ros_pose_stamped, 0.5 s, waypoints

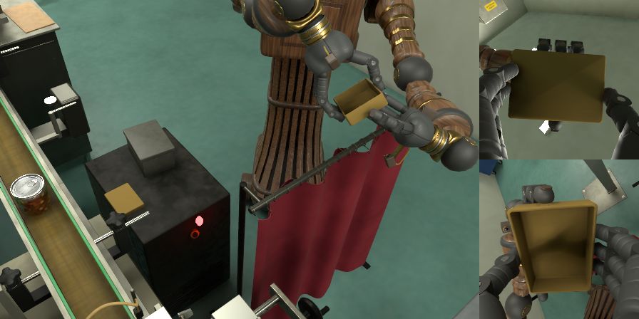R 747 72 640, 21 62 -76, 31 -78 -55, 77, tips 0 -51 145, 23 44 147, 0 44 147, -23 44 147. L 750 99 627, -4 -91 42, 93 12 35, 105, tips 0 60 146, 23 -54 148, 0 -63 147, -23 -86 142. Camera 1470 -81 1171, -70 -7 -71, -12 99 2
right_pose: {position: {x: 0.7469, y: 0.0721, z: 0.6400}, orientation: {x: -0.931, y: -0.114, z: -0.152, w: 0.312}}
right_gripper: {position: 0.0772}
right_thumb: {thumb_x: 0.0000, thumb_y: -0.0508, thumb_z: 0.1449}
right_index: {index_x: 0.0230, index_y: 0.0443, index_z: 0.1467}
right_middle: {middle_x: 0.0000, middle_y: 0.0441, middle_z: 0.1467}
right_ring: {ring_x: -0.0230, ring_y: 0.0440, ring_z: 0.1467}
left_pose: {position: {x: 0.7497, y: 0.0994, z: 0.6268}, orientation: {x: 0.456, y: 0.288, z: -0.482, w: 0.690}}
left_gripper: {position: 0.1051}
left_thumb: {thumb_x: 0.0000, thumb_y: 0.0601, thumb_z: 0.1459}
left_index: {index_x: 0.0230, index_y: -0.0542, index_z: 0.1483}
left_middle: {middle_x: 0.0000, middle_y: -0.0627, middle_z: 0.1470}
left_ring: {ring_x: -0.0230, ring_y: -0.0855, ring_z: 0.1422}

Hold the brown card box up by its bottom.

right_pose: {position: {x: 0.7471, y: 0.0722, z: 0.6397}, orientation: {x: -0.931, y: -0.114, z: -0.152, w: 0.313}}
right_gripper: {position: 0.0941}
right_thumb: {thumb_x: 0.0000, thumb_y: -0.0581, thumb_z: 0.1449}
right_index: {index_x: 0.0230, index_y: 0.0537, index_z: 0.1467}
right_middle: {middle_x: 0.0000, middle_y: 0.0535, middle_z: 0.1467}
right_ring: {ring_x: -0.0230, ring_y: 0.0544, ring_z: 0.1467}
left_pose: {position: {x: 0.7495, y: 0.0990, z: 0.6272}, orientation: {x: 0.456, y: 0.288, z: -0.483, w: 0.690}}
left_gripper: {position: 0.0903}
left_thumb: {thumb_x: 0.0000, thumb_y: 0.0469, thumb_z: 0.1471}
left_index: {index_x: 0.0230, index_y: -0.0511, index_z: 0.1489}
left_middle: {middle_x: 0.0000, middle_y: -0.0479, middle_z: 0.1487}
left_ring: {ring_x: -0.0230, ring_y: -0.0888, ring_z: 0.1400}
